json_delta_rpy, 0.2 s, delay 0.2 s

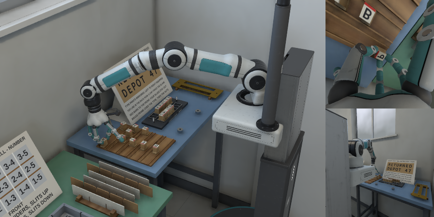R 654 318 44, -20 0 -98, 40 91 -8, 24, tips 0 -20 147, 113 -36 129, 12 16 147, -12 16 147, -113 -36 129. Base. Camera -392 1678 1220, 41 -76 -51, -88 -47 -1

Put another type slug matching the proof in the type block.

{"arm": {"grip": 0.04, "thumb": {"thumb_x": 0.0, "thumb_y": 4.7, "thumb_z": -1.9}, "index": {"index_x": -1.5, "index_y": 0.5, "index_z": 1.5}, "middle": {"middle_x": -2.2, "middle_y": -3.7, "middle_z": -1.4}, "ring": {"ring_x": 0.0, "ring_y": 0.6, "ring_z": -1.4}, "little": {"little_x": 1.5, "little_y": 0.6, "little_z": 1.5}}}
